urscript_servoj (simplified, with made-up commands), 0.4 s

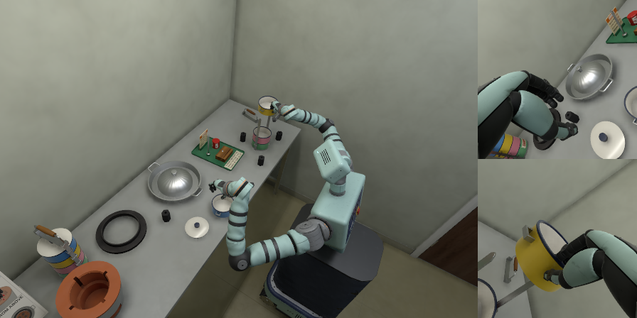R joints 81 76 -35 107 78 -128 107, 609 -392 325, 32 -38 -87, 72 -49 48, 0, tips 13 33 104, 18 45 105, 4 45 105. L joints 66 65 5 115 118 -136 81, 523 300 322, 18 -3 -98, -97 16 -18, 37, tips 13 -14 105, 18 -64 106, 3 -64 105. Torso joints 151. Base. Camera 119 941 1312, 32 -63 -71, -85 -52 8
right: servoj([1.4221, 1.3350, -0.6090, 1.8639, 1.3565, -2.2327, 1.8689])
right: rq_move(255)
right: set_thumb([0.013, 0.033, 0.104])
right: set_index([0.018, 0.045, 0.105])
right: set_middle([0.004, 0.045, 0.105])
left: servoj([1.1580, 1.1261, 0.0905, 2.0005, 2.0609, -2.3797, 1.4149])
left: rq_move(138)
left: set_thumb([0.013, -0.014, 0.105])
left: set_index([0.018, -0.064, 0.106])
left: set_middle([0.003, -0.064, 0.105])
set_torso([0.151])
set_base([0.000, 0.000, 0.0000])

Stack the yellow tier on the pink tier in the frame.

right: servoj([1.3860, 1.3470, -0.6007, 1.8987, 1.3349, -2.1665, 1.8150])
right: rq_move(253)
right: set_thumb([0.016, 0.046, 0.099])
right: set_index([0.017, 0.037, 0.102])
right: set_middle([0.004, 0.041, 0.103])
left: servoj([1.1573, 1.1263, 0.0913, 2.0009, 2.0610, -2.3796, 1.4147])
left: rq_move(137)
set_base([0.000, 0.000, -0.0004])
